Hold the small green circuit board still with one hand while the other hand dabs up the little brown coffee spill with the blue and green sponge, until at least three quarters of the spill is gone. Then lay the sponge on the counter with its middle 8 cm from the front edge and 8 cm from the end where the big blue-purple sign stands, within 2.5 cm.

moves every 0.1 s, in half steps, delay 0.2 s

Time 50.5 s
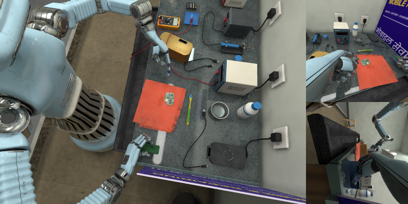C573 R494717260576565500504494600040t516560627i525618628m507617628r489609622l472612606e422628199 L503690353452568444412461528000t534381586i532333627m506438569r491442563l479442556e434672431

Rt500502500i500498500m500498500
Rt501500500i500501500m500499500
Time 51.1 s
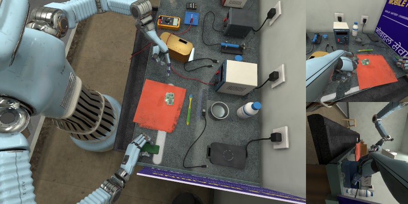C573 R494717260576565500504495600043t516559627i525619628m507618628r489609622l472612606e422628199 L503690353451568445413461528000t534381586i532333627m506438569r491442563l479442556e434672431

Rt501481499i500519499m499516500r500525500
Rt500488499i500510499m499512499r500523498
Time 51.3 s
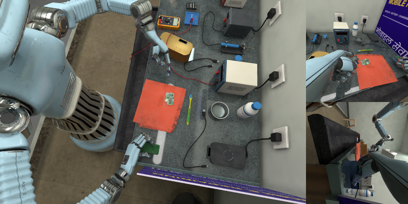C573 R494717260576565500504494600051t516555628i525623628m507622628r489614622l472618607e422628199 L503690353451568444413461528000t534381586i532333627m506438569r491442563l479442556e434672431

Rm500502499r500509499
Rm500501499r500502500
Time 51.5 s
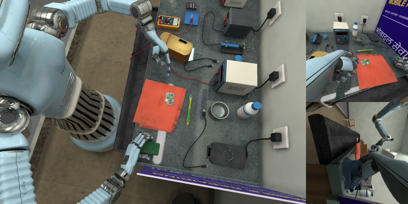C573 R494717260576565500504495600081t516542628i525640628m507639628r489634624l472641607e423628199 L503690353451568444413461528000t534381586i532333627m506438569r491442563l479442556e434672431

R497492501
R492478503r500498500
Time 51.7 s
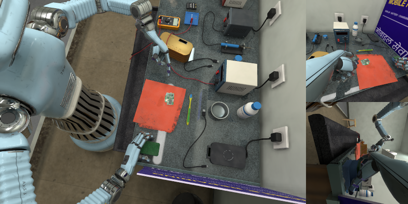C573 R494717260576565500504495600087t516538627i525641627m506641627r489644622l472644606e423628199 L503690353451568444413461528000t534381586i532333627m506438569r491442563l479442556e434672431

R485464503
R478450504
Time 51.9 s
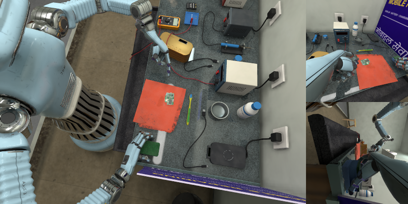C573 R494716260576565500504495600087t516537627i525641627m506641627r489642623l472644606e422628198 L503690353451568444413461528000t534381586i532333627m506438569r491442563l479442556e434672431

R470442509
R460438516
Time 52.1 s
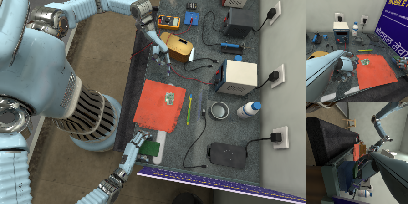C573 R493713260576565500505495600087t516537627i525641627m506641627r489641623l472644606e420625198 L503690353451568444413461528000t534381586i532333627m506438569r491442563l479442556e434672431

R454438519
R454440519
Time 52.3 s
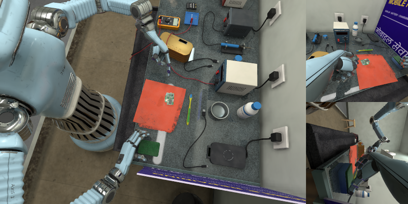C573 R490706261576565500505495600087t516537627i525641627m506641627r489641622l472644606e415621197 L503690353451567444413461528000t534381586i532333627m506438569r491442563l479442556e434672431

R460450516
R471464512
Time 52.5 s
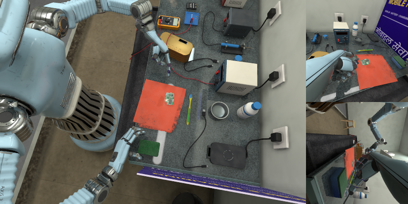C573 R484699263576565500505495600087t516537627i525641627m506641627r489641622l472644606e408617196 L503690353451567444413461529000t534381586i532333627m506438569r491442563l479442556e434672431

R482478509
hold
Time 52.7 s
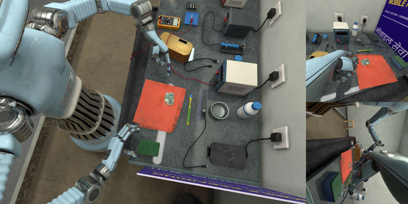C573 R480694265576565499505495600087t516537627i525641627m506641627r489641622l472644606e401613196 L503690353451567444413461529000t534381586i532333627m506438569r491442563l479442556e434672431

R499498502
hold
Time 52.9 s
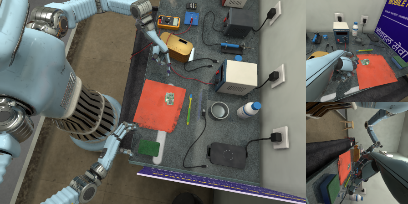C573 R478691266576565500505495600087t516537627i525641627m506641627r489641622l472644606e398612197 L503690353451567444413461528000t534381586i532333627m506438569r491442563l479442556e434672431

hold
hold
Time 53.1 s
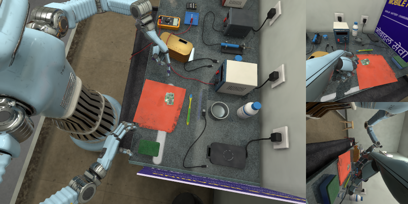C573 R477691266576565500505495600087t516537627i525641627m506641627r489641622l472644606e398612197 L503690353451568444413461528000t534381586i532333627m506438569r491442563l479442556e434672431

hold
hold
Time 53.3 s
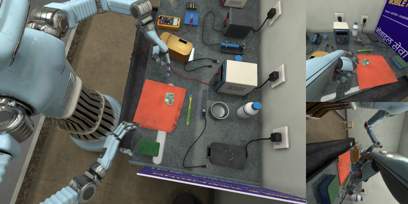C573 R478691266576565500504495600087t516537627i525641627m506641627r489641622l472644606e398612197 L503690353451568444413461528000t534381586i532333627m506438569r491442563l479442556e434672431

hold
hold
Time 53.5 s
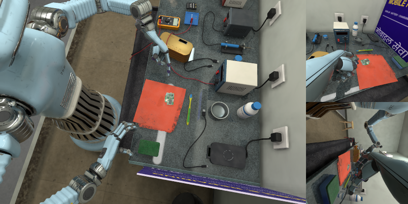C573 R478691266576565500504495600087t516537627i525641627m506641627r489641622l472644606e398612197 L503690353451568444413461528000t534381586i532333627m506438569r491442563l479442556e434672431

hold
hold
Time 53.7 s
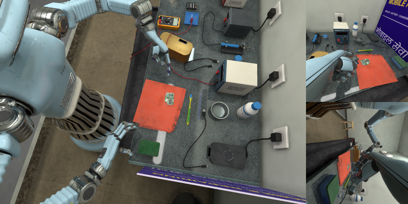C573 R478691266576565500504495600087t516537627i525641627m506641627r489641622l472644606e398612197 L503690353451568444413461528000t534381586i532333627m506438569r491442563l479442556e434672431

hold
hold
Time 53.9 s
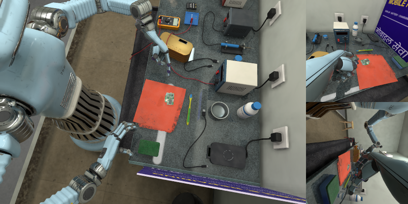C573 R478691266576565500504495600087t516537627i525641627m506641627r489641622l472644606e398612197 L503690353451568444413461528000t534381586i532333627m506438569r491442563l479442556e434672431

hold
hold
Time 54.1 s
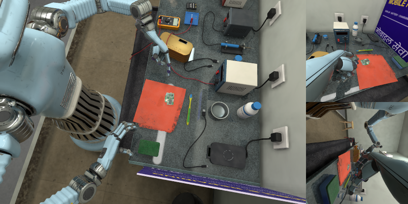C573 R478691266576565500504495600087t516537627i525641627m506641627r489641622l472644606e398612197 L503690353451568444413461528000t534381586i532333627m506438569r491442563l479442556e434672431

hold
hold
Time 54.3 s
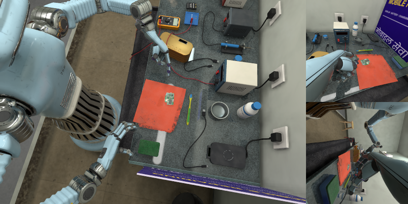C573 R478691266576565500504495600087t516537627i525641627m506641627r489641622l472644606e398612197 L503690353451568444413461528000t534381586i532333627m506438569r491442563l479442556e434672431

done
